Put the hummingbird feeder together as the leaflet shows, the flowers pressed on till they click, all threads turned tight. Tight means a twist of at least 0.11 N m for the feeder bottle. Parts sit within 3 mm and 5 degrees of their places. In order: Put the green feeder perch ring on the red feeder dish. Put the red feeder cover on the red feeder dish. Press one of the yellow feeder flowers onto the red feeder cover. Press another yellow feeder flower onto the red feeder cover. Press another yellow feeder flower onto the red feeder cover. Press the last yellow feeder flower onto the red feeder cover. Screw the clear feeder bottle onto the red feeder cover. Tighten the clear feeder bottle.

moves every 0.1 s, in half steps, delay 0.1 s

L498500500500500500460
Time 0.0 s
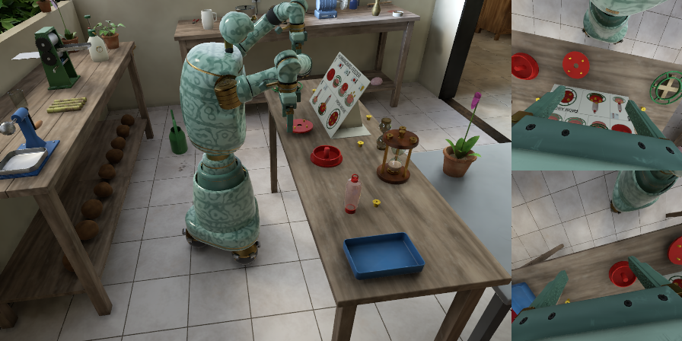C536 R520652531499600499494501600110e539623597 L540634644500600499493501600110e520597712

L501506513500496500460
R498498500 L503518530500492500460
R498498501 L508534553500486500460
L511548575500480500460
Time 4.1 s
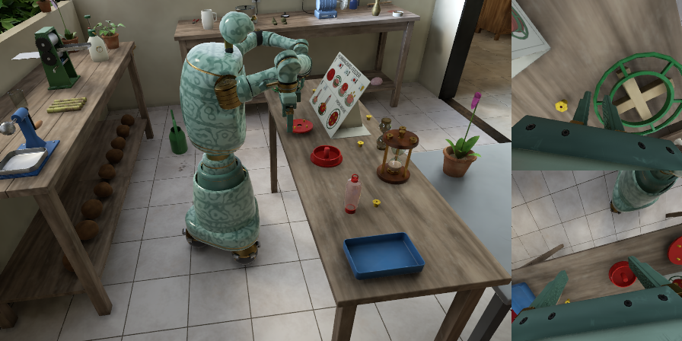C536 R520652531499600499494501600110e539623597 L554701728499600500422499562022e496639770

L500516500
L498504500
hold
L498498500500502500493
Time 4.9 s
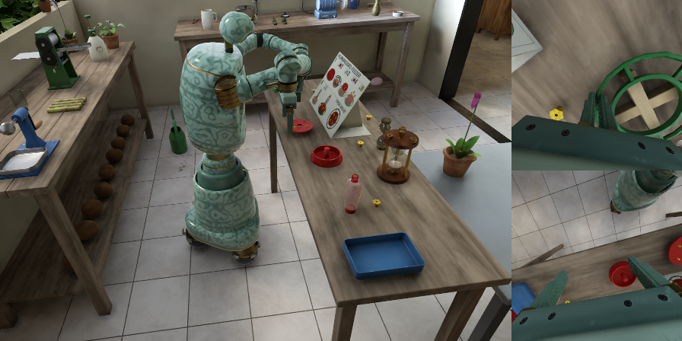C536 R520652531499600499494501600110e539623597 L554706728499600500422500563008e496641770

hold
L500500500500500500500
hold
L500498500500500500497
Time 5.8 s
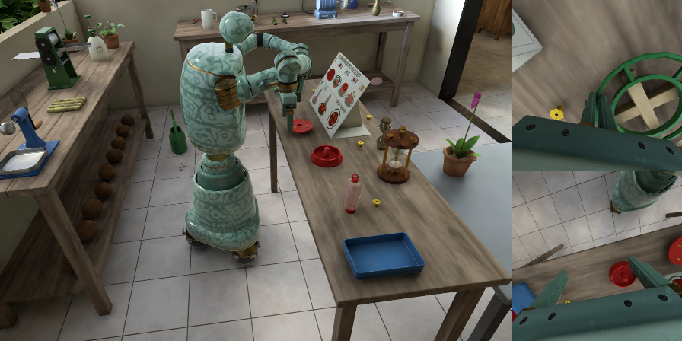C536 R520652531499600499494501600110e539623597 L554705728500600500422500563006e496641770

L507438463500488500500
L510440443500482500500
L511446429500476500500
L512456423500476500500
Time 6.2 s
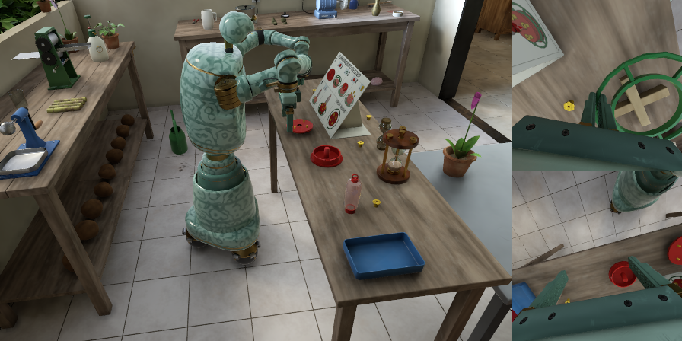C536 R520652531499600499494501600110e539623597 L555693721500600500417500556006e499636767

L511464427500480500500
L508472440500486500500
L506480458500490500500
L503490478
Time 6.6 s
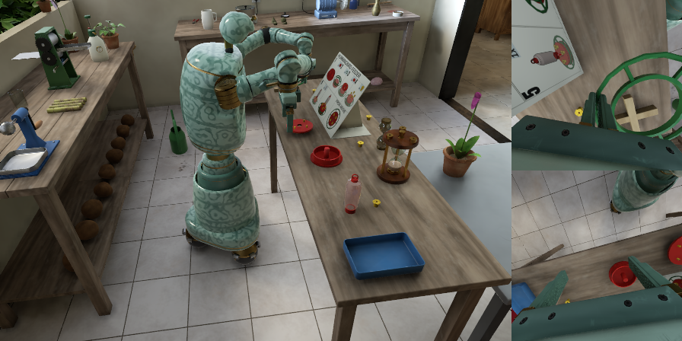C536 R520652531499600499494501600110e539623597 L557686706500600500410500543006e509633760

hold
hold
hold
hold
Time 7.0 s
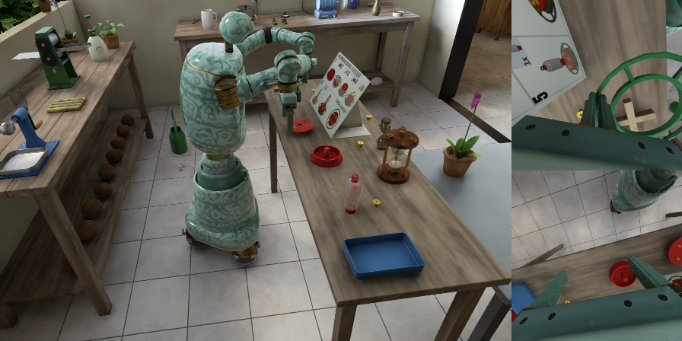C536 R520652531499600499494501600110e539623597 L558685704500600500409500541006e510632758

hold
B500494493
B500484482
B500472469
B499461457
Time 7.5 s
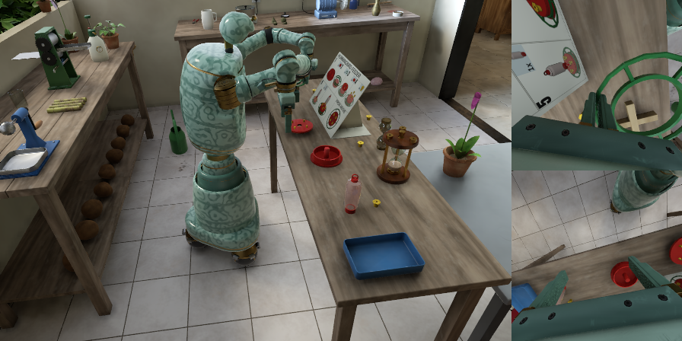C536 R518651528499600499496501600110e538623592 L559685699500600500410500543006e513632754

B498452447
B498445440
B497441434
B497439432
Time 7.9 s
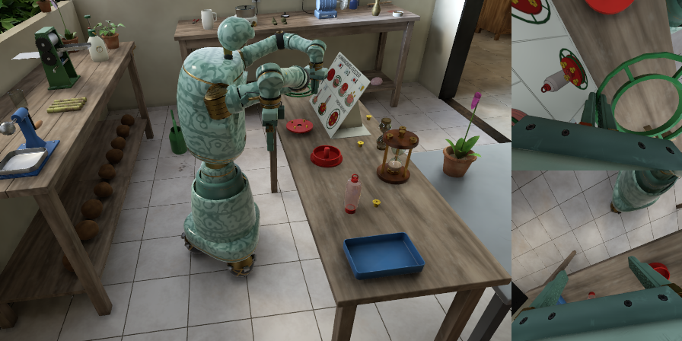C536 R501652498499600499510501599110e531623559 L567685661500600500417500556006e529632723

B497440432
B498442435
B498448442
B498455450
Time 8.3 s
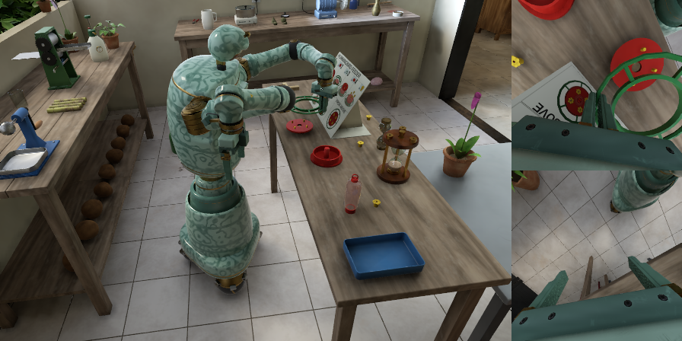C536 R472652462499600500530501596110e513623517 L568685610500600500430500571006e543632678

B499464460
B500474472
B500487485
hold
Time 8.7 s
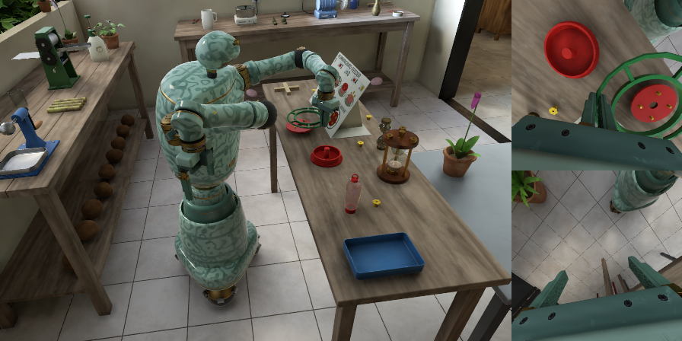C536 R450652443499600500541500591110e497623493 L563684578500600501439500579006e547632649

hold
hold
hold
hold
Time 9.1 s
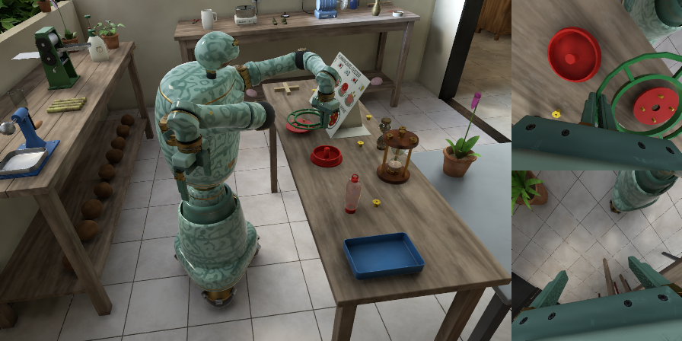C536 R449652443499600499542501591110e496623492 L563685577500600500439500580006e547632647

hold
L500498498
L511498478500496500500
L523500456500492500500
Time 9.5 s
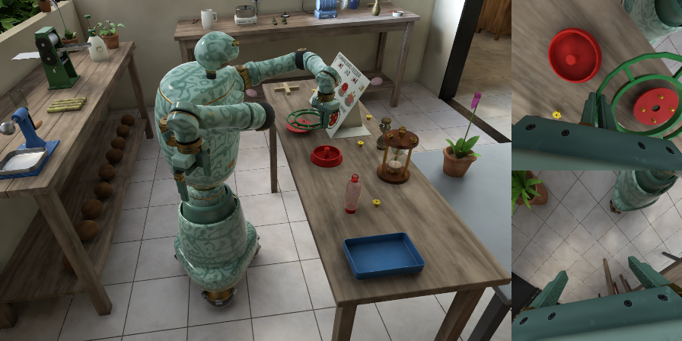C536 R449652443499600499542501591110e496623492 L563685577500600500439500580006e547632647

L538500429500488500500
L548500411500486500500
L552502401500482500500
L555508400500480500500
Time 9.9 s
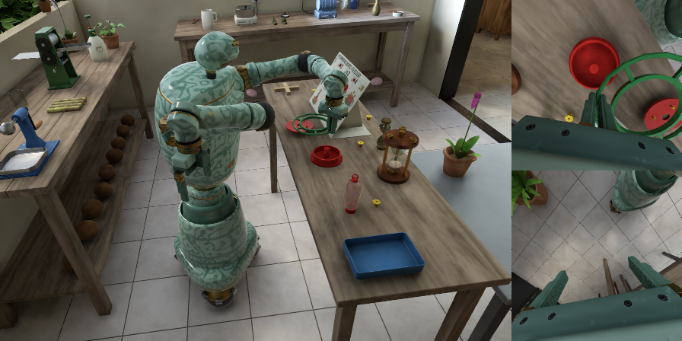C536 R449652443499600499542501591110e496623492 L571685564500600500434499575006e550632633

L551522405498480500500
L544536418499482498500
L529542447499488498500
L511540478499494498500
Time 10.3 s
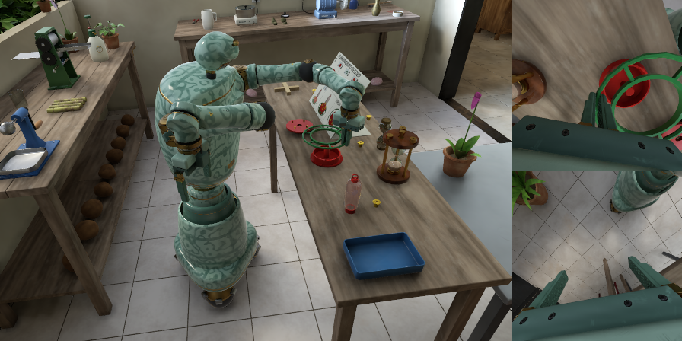C536 R449652443499600499542501591110e496623492 L581689544499600501424499565006e550634609

L503526497
L500512500
hold
hold
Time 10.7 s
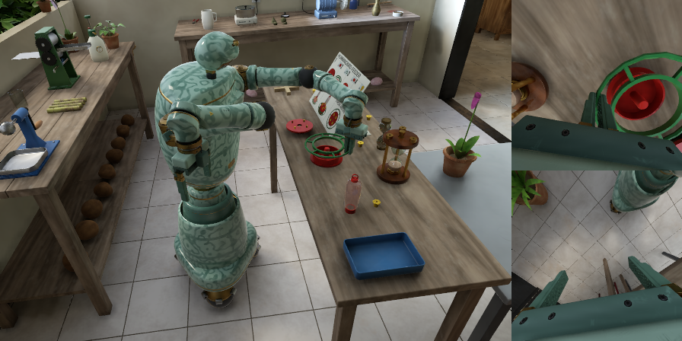C536 R449652443499600499542501591110e496623492 L583695541500600500422500563006e550638606

hold
L500498502
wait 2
L497510503
L497520505
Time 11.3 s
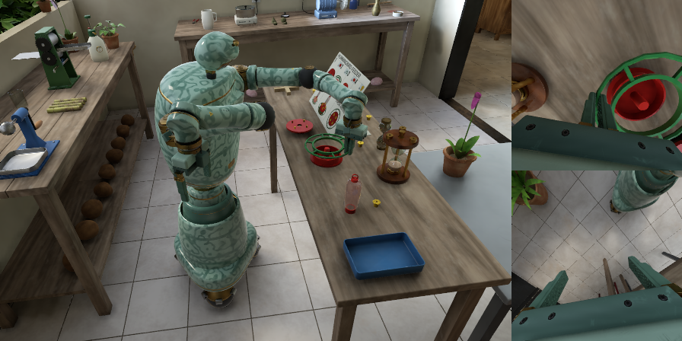C536 R449652443499600500542501591110e496623492 L583695541500600500422500563006e550638606

L499526506
L499526506
L497526503
L500526502
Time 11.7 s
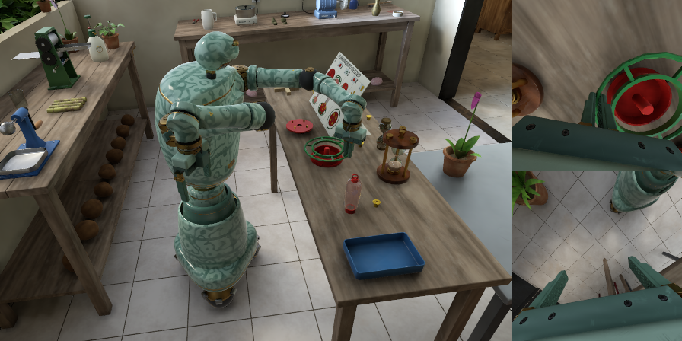C536 R449652443499600500542501591110e496623492 L582700542500600500422500563006e550641607

L500526500
L498528500
L498526500
L500522500
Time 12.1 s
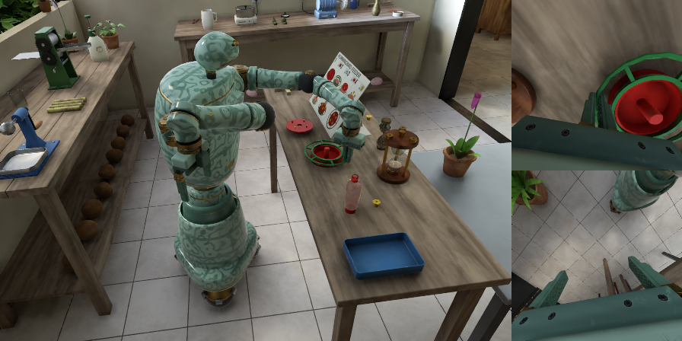C536 R449652443499600500542501591110e496623492 L582706542500600500422500563006e550644607

L500514502
hold
hold
hold
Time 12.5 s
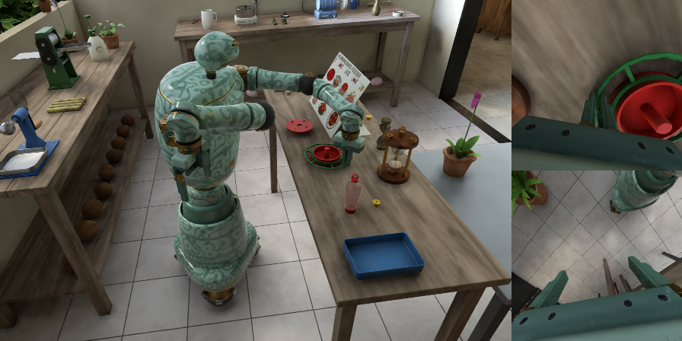C536 R449652443499600500542501591110e496623492 L582710542500600500422500563006e550646607

L498498500500500500516
hold
hold
hold
L500488500
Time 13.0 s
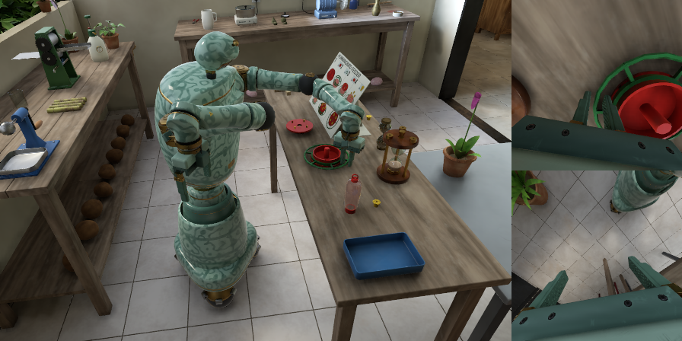C536 R449652443499600500542501591110e496623492 L582710542500600500422500563022e550646607

L500470500
L497450503
L494438509
L485436529
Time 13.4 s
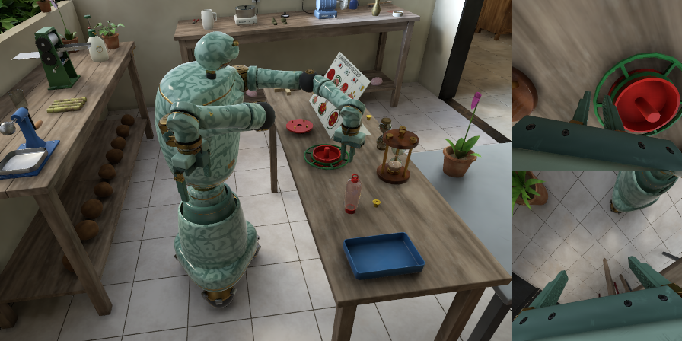C536 R449652443499600500542501591110e496623492 L582702543500600500422500563022e550643607

L469448560e508476578
L455464586500498500540e506488604
L450476599500498500540
L447486600502500500540
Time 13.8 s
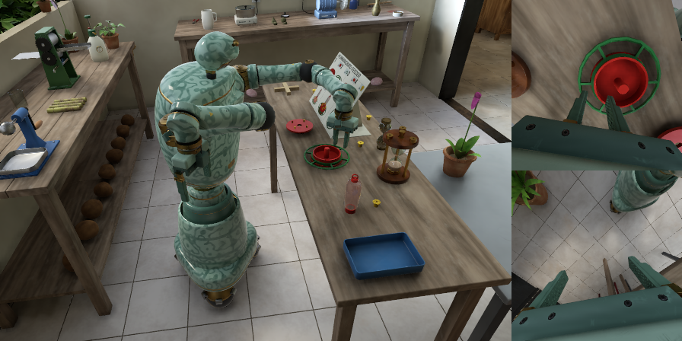C536 R449652443499600500542501591110e496623492 L575693556501600499422501562049e551637621

L445492600501500502538
L445494600
L447494602
L447494602
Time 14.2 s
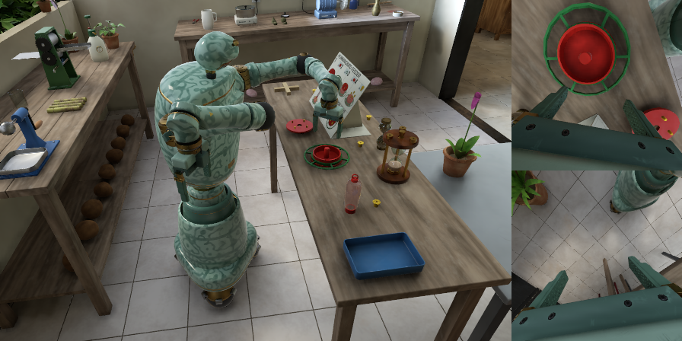C536 R449652443499600500542501591110e496623492 L565691576500600499422501562101e548636644

L445494600502500500500
L445494600
L445494600
L447494600
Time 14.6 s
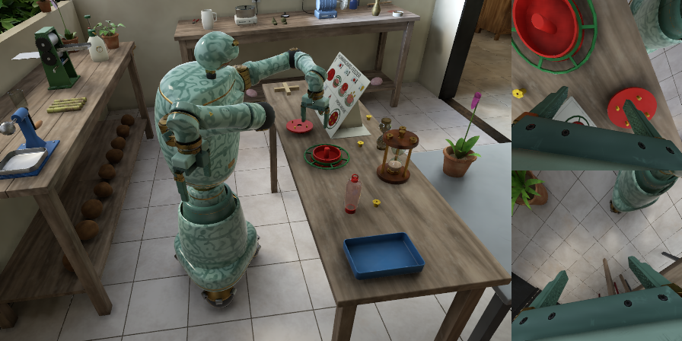C536 R449652443499600500542501591110e496623492 L554690597501600500422501562101e539637665

L448494599
L455494586
L467496562
L479498538
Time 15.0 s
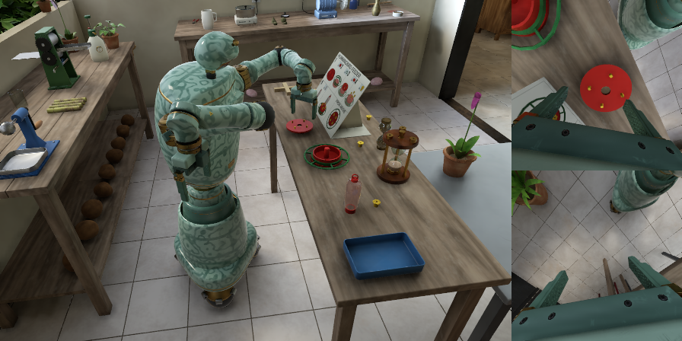C536 R449652443499600500542501591110e496623492 L545688616501600499422501562101e524639683

L489498520
L494498509
hold
hold
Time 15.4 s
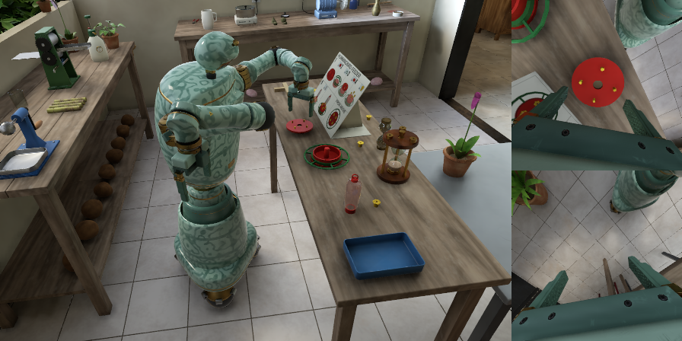C536 R449652443499600500542501591110e496623492 L543688619500600500422500562101e518640687

L500500500
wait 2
L498520500
L496542499
L498556501
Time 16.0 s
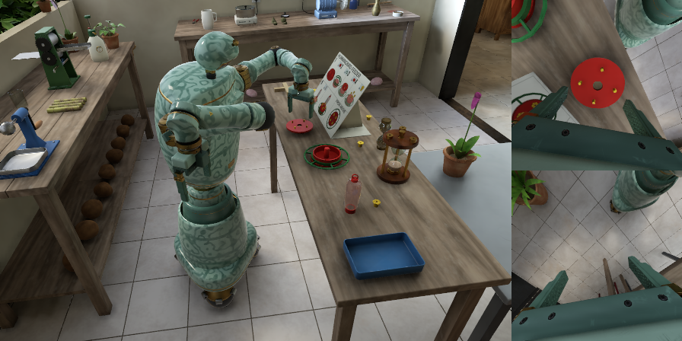C536 R449652443499600500542501591110e496623492 L542691619500600500422500562101e518640687

L498558501
L498548500
L498532500
L500516500
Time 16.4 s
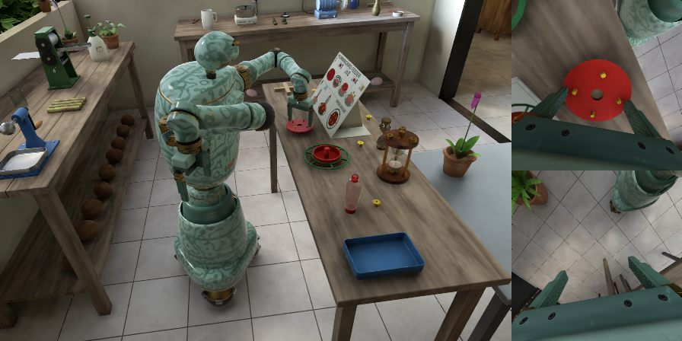C536 R449652443499600500542501591110e496623492 L542702619500600500422500562101e518642687

hold
hold
L498498500500500500481
hold
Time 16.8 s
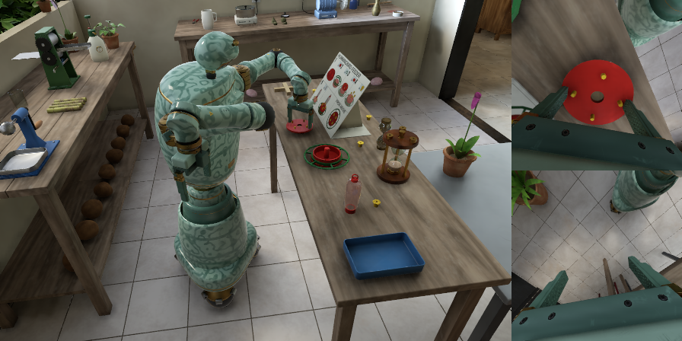C536 R449652443499600500542501591110e496623492 L542703619500600500422500562101e518643687

hold
hold
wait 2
L500478500500500500504
L501456494
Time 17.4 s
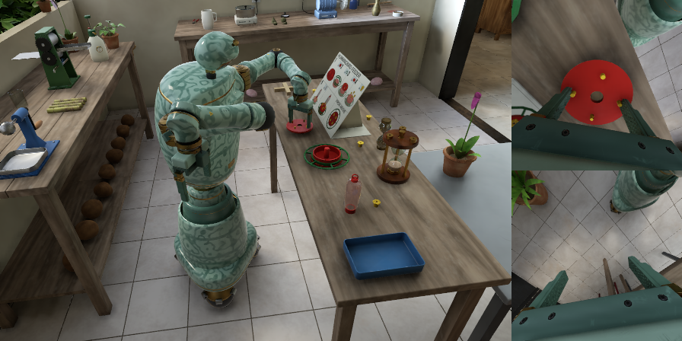C536 R449652443499600500542501591110e496623492 L542703619500600500422500562089e518643687

L512442468
L524444436
L534454411
L536466402e583476413
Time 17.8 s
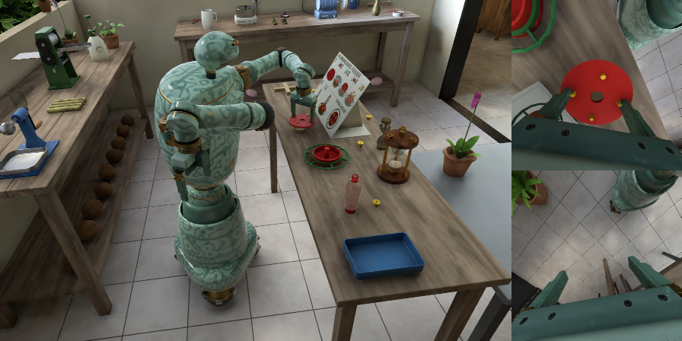C536 R449652443499600499542501591110e496623492 L546692611500600500422500562089e525640682

L537474396e576476407
L538480394e566480403
L538482394
L537484396
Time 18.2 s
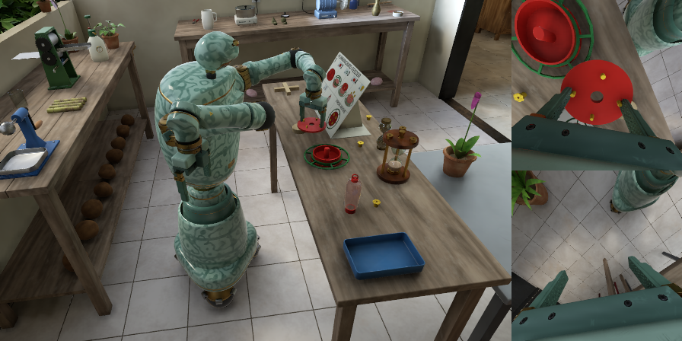C536 R449652443499600499542501591110e496623492 L553687589499600501422499562089e541635662

L538484394
L537490396
L536506400
L534524411
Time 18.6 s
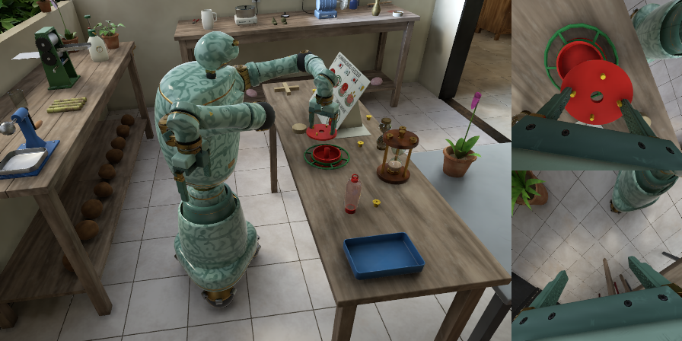C536 R449652443499600499542501591110e496623492 L561684567499600501422499562089e549633640

L521536445
L509536480
L502526500
L501514502
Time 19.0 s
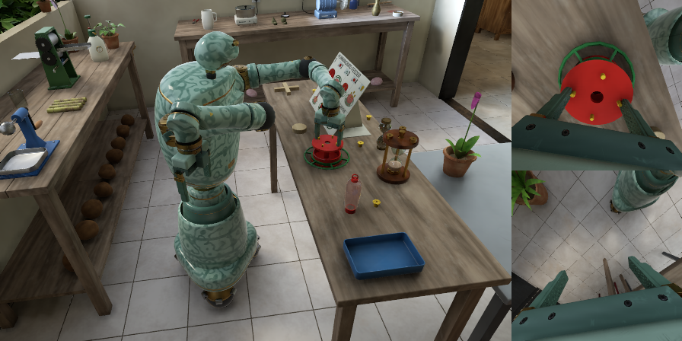C536 R449652443499600500542501591110e496623492 L564691557500600500422500562089e551636628

hold
hold
hold
hold
L498498501
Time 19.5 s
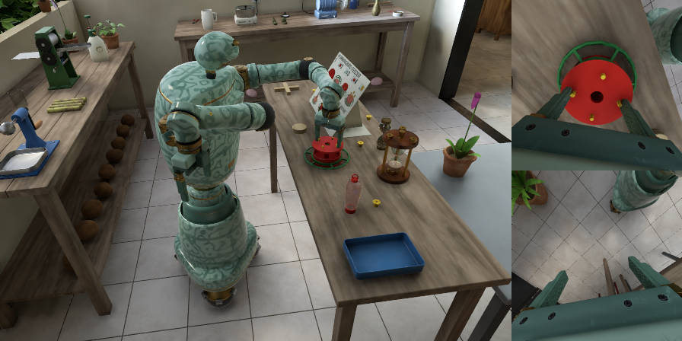C536 R449652443499600500542501591110e496623492 L565692557500600500422500562089e551637628

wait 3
L498506500
L498516500
L498520500
L498520500
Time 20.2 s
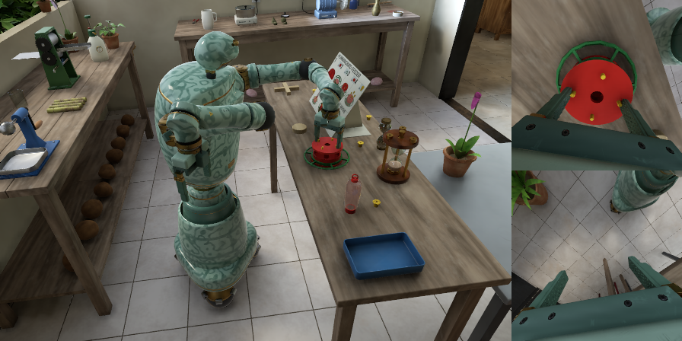C536 R449652443499600500542501591110e496623492 L564694557500600500422500562089e551638628

L498518500
L498518500
L500518500
L500516500
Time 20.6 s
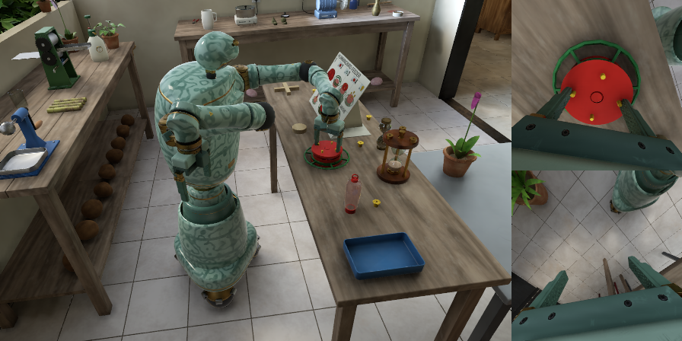C536 R449652443499600500542501591110e496623492 L564698557500600500422500562089e551640628

L500510502
hold
hold
hold
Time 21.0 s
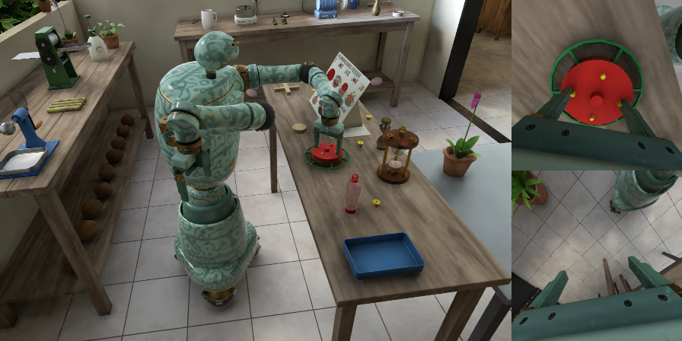C536 R449652443499600500542501591110e496623492 L564701557500600500422500562089e551641628

L498498500500500500512
hold
hold
hold
L500488500
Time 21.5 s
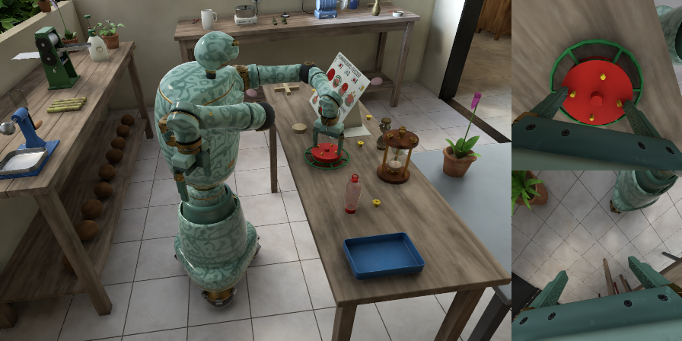C536 R449652443499600500542501591110e496623492 L564701557500600500422500562101e551641628

L500468500
L511452507501504496500
L531446518504508493500
L557456530509514488493
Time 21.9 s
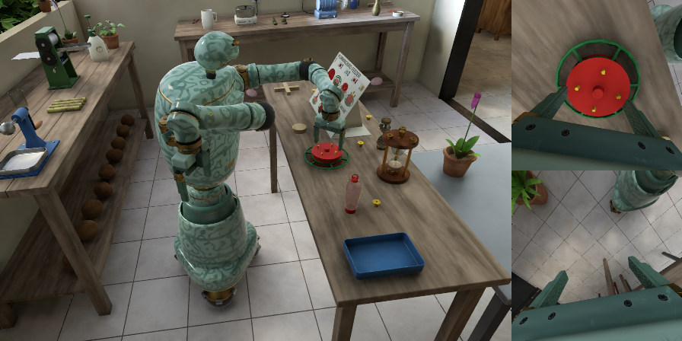C536 R449652443499600500542501591110e496623492 L566694558502600501423501564101e551638628

L579478541514520483500
L595496549517522479493
L602508553517520481500
L602514553516518483493
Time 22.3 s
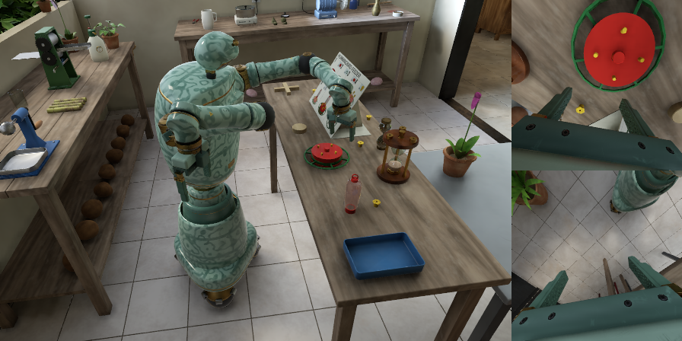C536 R449652443499600500542501591110e496623492 L583690566514599509433503574087e551631629

L603516551516518483500
L590512544516516485493
L566510534511512488500
L540506520508508494493
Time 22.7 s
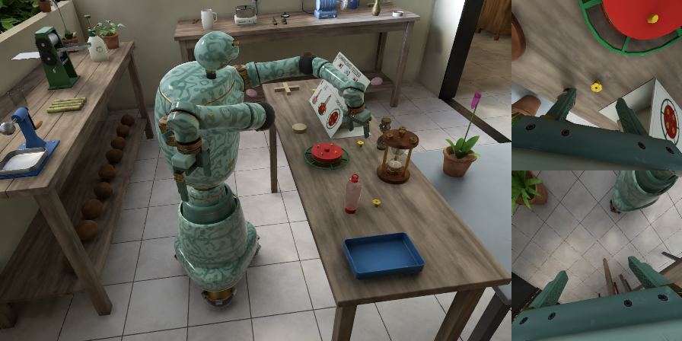C536 R449652443499600500542501591110e496623492 L603693576525595518442500581073e551631627

L520502511
L507500504501502496493
hold
L500500500500500500493
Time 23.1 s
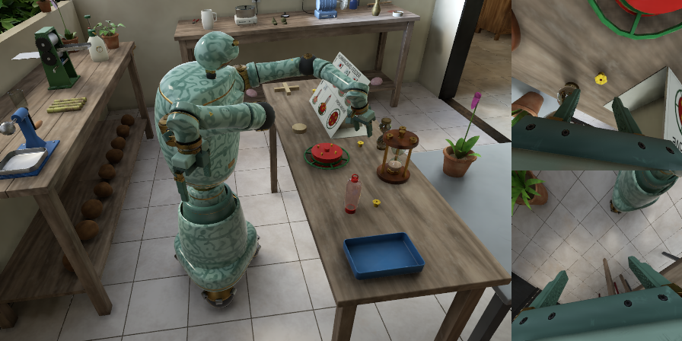C536 R449652443499600500542501591110e496623492 L607694578529594519444500583059e551632626

hold
L498498500500500500493
hold
L500498502500500500493
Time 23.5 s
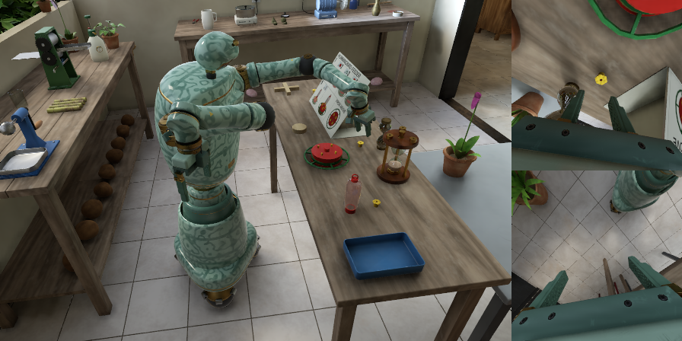C536 R449652443499600500542501591110e496623492 L607694578528594519444500583045e551632626

hold
hold
L495520503
L493540504
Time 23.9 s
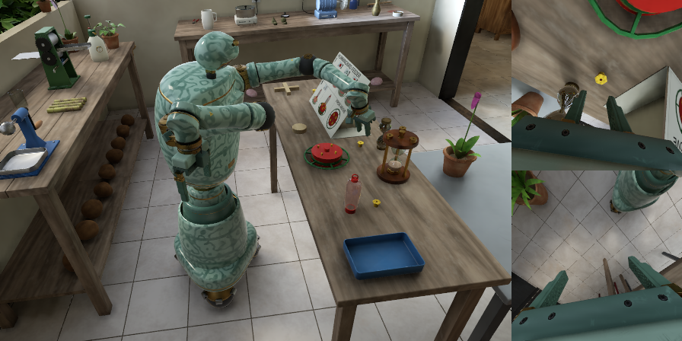C536 R449652443499600500542501591110e496623492 L607694578528594519444500583038e551632626

L495556505
L497558503
L498548501
L498532501
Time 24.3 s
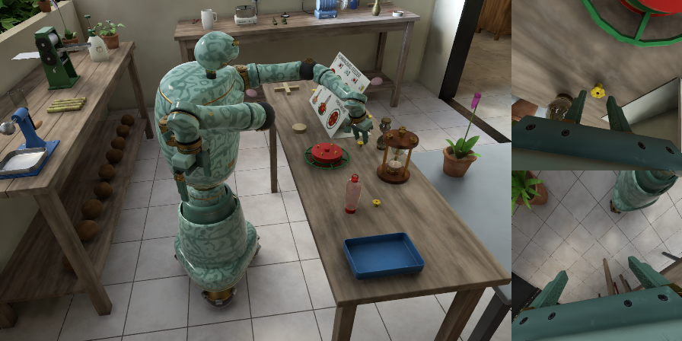C536 R449652443499600500542501591110e496623492 L606706579528594519444500583038e551637627

L498516500
hold
hold
L500498502500500498462
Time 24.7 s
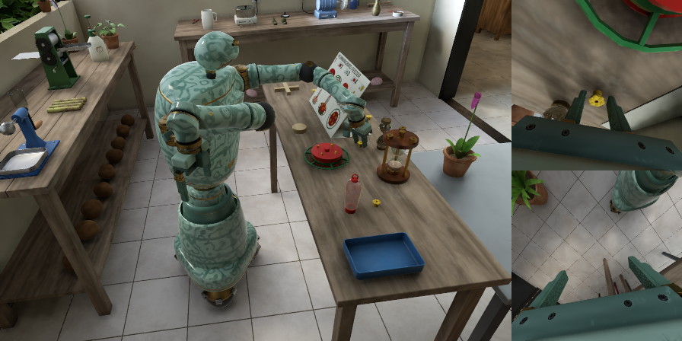C536 R449652443499600500542501591110e496623492 L606709579528594519444500583038e551640627

hold
hold
L498498500
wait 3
L498480500
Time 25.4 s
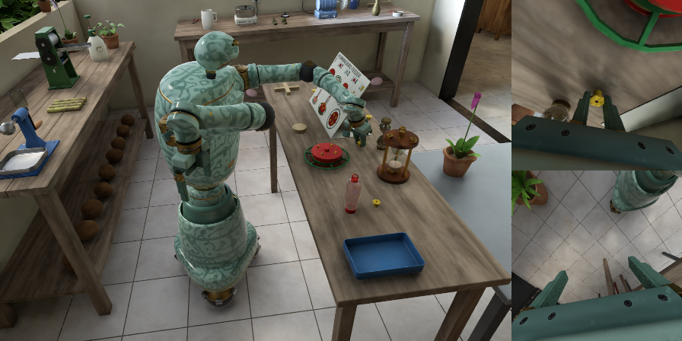C536 R449652443499600500542501591110e496623492 L606709579529594519444500583023e551640627

L494458499
L475438492e497470512
L451432482
L428434473
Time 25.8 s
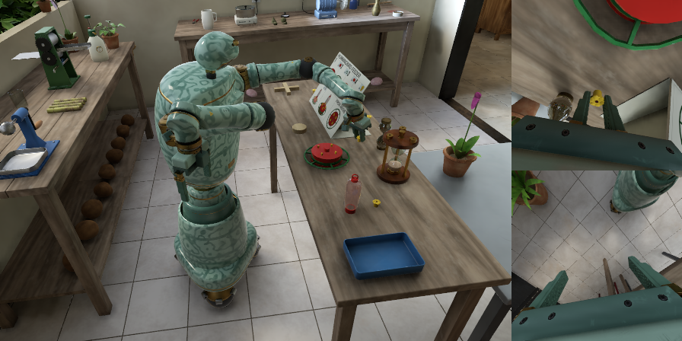C536 R449652443499600500542501591110e496623492 L603700578529594519445500583023e551636628

L415444467
L406454463
L404464463
L407484466
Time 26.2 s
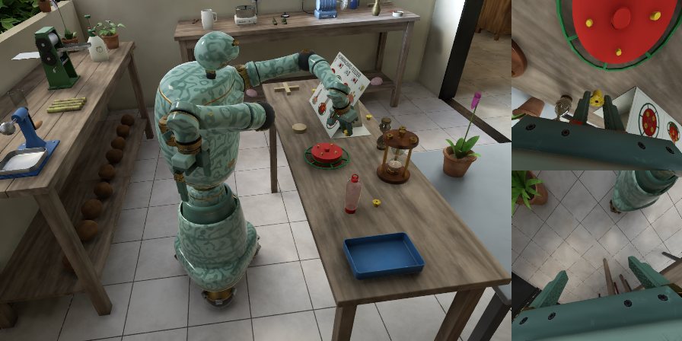C536 R449652443499600500542501591110e496623492 L585689571529594519445500583023e550628629

L417506470
L447524479
L480530491
L496524499
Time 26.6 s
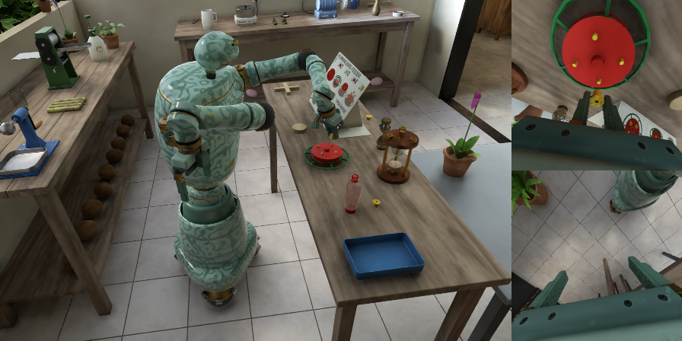C536 R449652443499600500542501591110e496623492 L572691566529594519444500583023e550626626

L498512500
hold
hold
hold
L500500502
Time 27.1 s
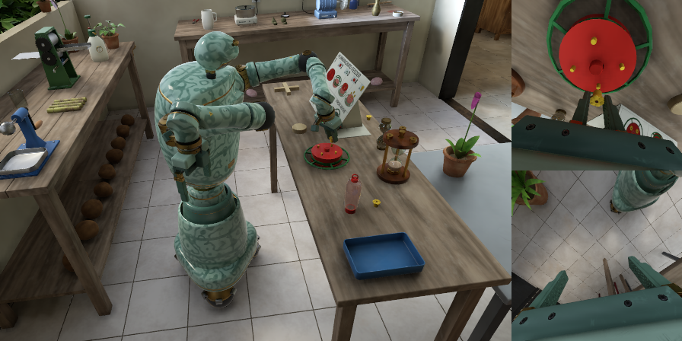C536 R449652443499600500542501591110e496623492 L571693565528594519444500583023e550628626

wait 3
L500510502
L500520502
L500522502
L498518500
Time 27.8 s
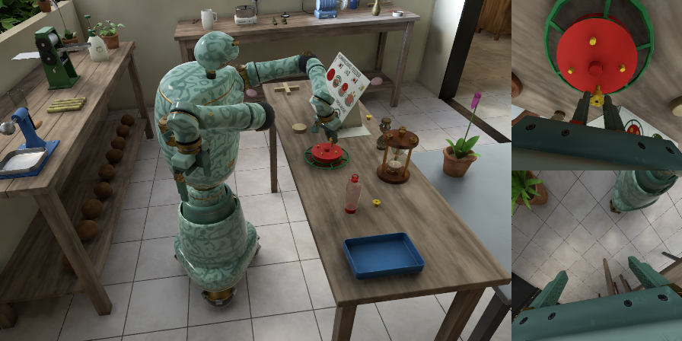C536 R449652443499600500542501591110e496623492 L571695566528594519444500583023e551630626

L498514500
hold
hold
L498508500
